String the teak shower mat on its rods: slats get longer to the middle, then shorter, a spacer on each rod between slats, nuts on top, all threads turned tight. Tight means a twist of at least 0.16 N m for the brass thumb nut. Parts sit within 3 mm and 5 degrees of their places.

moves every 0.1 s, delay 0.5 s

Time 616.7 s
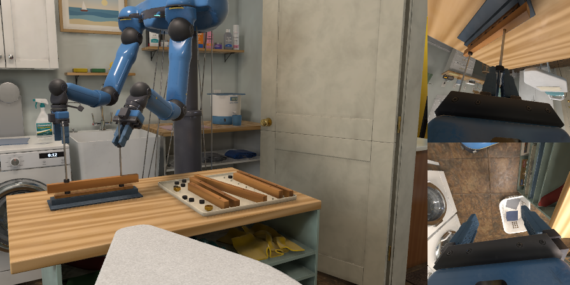C509 R333569667500600500562500422094e367523738 L417560578476574438593500464016e456537687

L500513500
hold
hold
hold
hold
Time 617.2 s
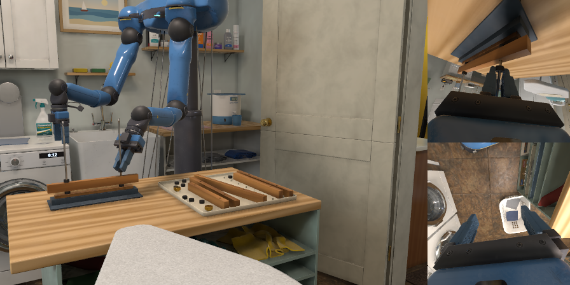C509 R333569667500600500562500422094e367523738 L417581578476574438593500464016e457537690

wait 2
L504497512
L509494522
L514493523501498500500
L517493520503496499500
L525495516506493498500
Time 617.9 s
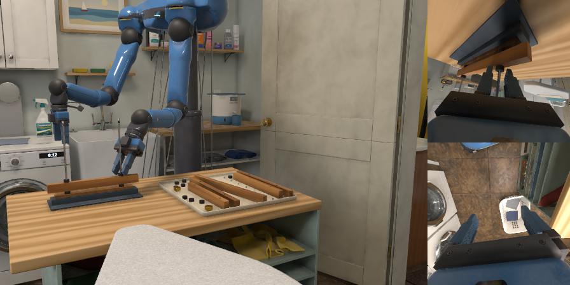C509 R333569667500600500562500422094e367523738 L417583578476574438593500464028e457537690

L533497513508490498500
L538497509510488498500
L541498506512486497500
L544498500512486497500
L545499495512486498500
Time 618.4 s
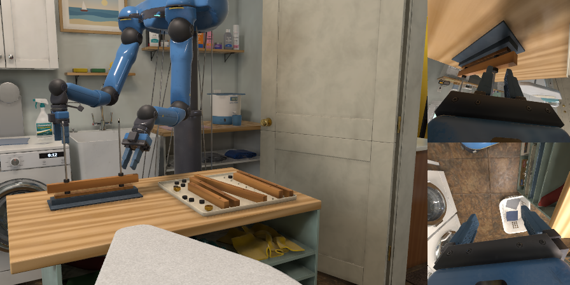C509 R333569667500600500562500422094e367523738 L424580588480577439595500468028e460538699

L547500489512485499500
L548501484512485500500
L549502481512486501500
L549502481512486501500
L548503482512486501500
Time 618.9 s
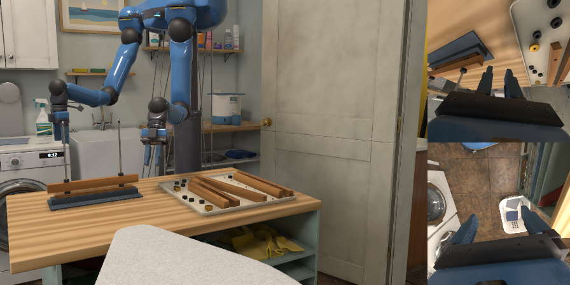C509 R333569667500600500562500422094e367523738 L446579591496588453600500491028e461538699

L547505483512486502500
L546506485512486503500
L544507487511486503500
L541510488510487503500
L535512490508489503500
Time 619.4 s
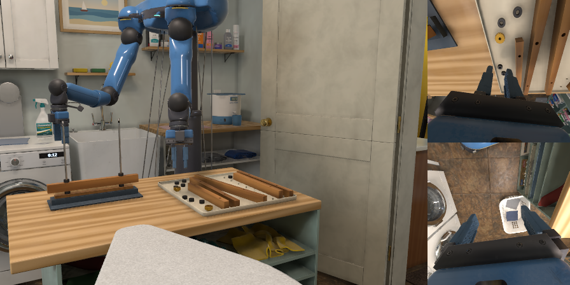C509 R333569667500600500562500422094e367523738 L472580583504597474598501519028e463535679

L524511494505493502500
L512511498503496501500
L504509499
L500506500
hold
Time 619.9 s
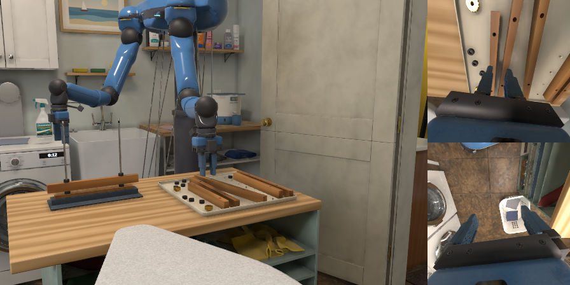C509 R333569667500600500562500422094e367523738 L496585575502600496590500543028e474524656

hold
hold
L500511500
L500521500
L500522500
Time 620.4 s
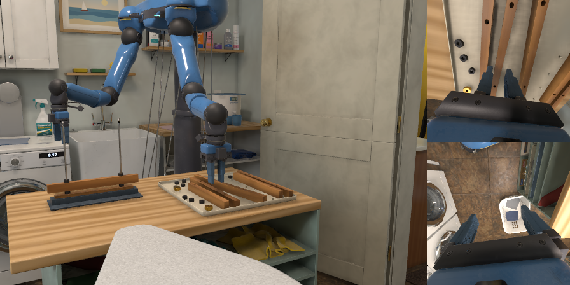C509 R333569667500600500562500422094e367523738 L501590574500600500588500548028e479517649

L500519499
L500511500
hold
hold
L500499500499500500472
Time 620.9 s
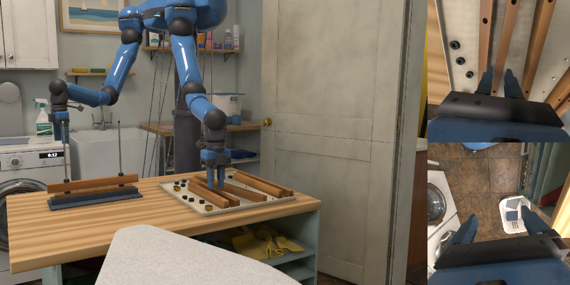C509 R333569667500600500562500422094e367523738 L501596574500600500588500548028e479516648

hold
hold
hold
hold
hold
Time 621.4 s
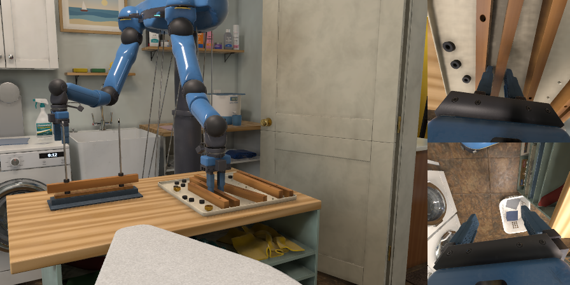C509 R333569667500600500562500422094e367523738 L501600574500600500588500548028e479515646

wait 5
L500501500
hold
hold
hold
L500487500
L499474500
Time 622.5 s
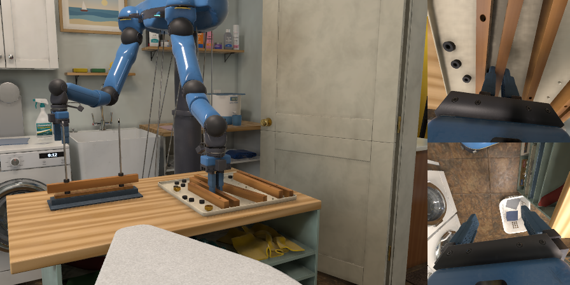C509 R333569667500600500562500422094e367523738 L501600574500600499588500548017e479515646

L495468498500502500500
L489467497501506500500
L479464494501511500500
L469462490500514500500
L463464488500517500500
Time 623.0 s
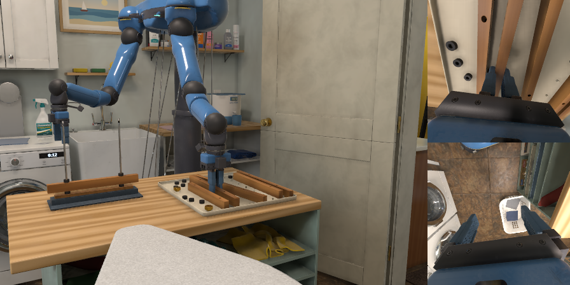C509 R333570667500600500562500422094e367523738 L501596574500600499588500548017e479516647

L460467487501518500500
L459468485500518500500
L458469484500519501500
L458471484500519501500
L457472484500518500500
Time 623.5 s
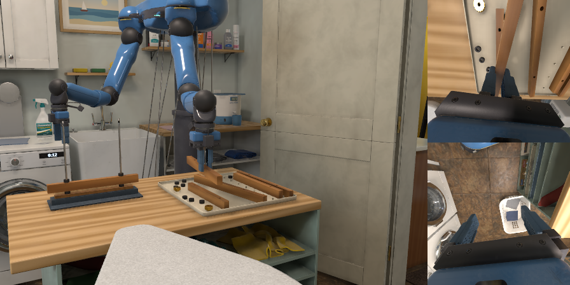C509 R333569667500600500562500422094e367523738 L490577570500600499595500531017e474518649

L456472483500518500500
L456472483500518500500
L456474483500518500500
L456474484500518500500
L455474486500518500500
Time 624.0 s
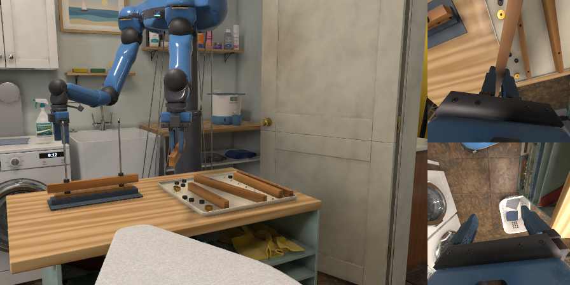C509 R333569667500600500562500422094e367523738 L467561561500600500600500495017e465513642

L454474489500518501500
L453475493500519501500
L453476498500519500500
L453478505500518500500
L453480511500518500500
